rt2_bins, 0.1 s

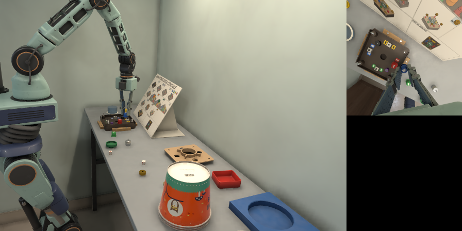R 484 79 108, 0 0 -100, 56 -83 0, 21. Base. Camera -144 -1155 543, 58 75 -31, 80 -59 7

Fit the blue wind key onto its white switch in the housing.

0 128 128 128 128 128 128 225 129 137 128
